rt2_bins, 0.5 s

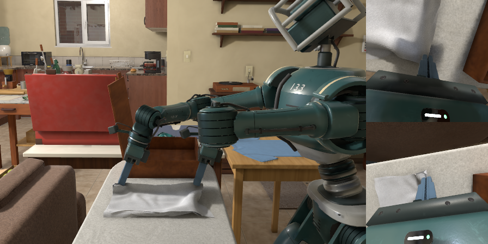R 603 -42 916, 37 8 -92, 6 -100 -6, 2. L 376 -37 914, 29 3 -96, -7 -100 -6, 2. Base. Camera 473 1040 1319, -5 -98 -20, -100 4 1

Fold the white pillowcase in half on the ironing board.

0 128 115 119 122 130 126 252 128 114 119 131 126 128 254 128 128 128
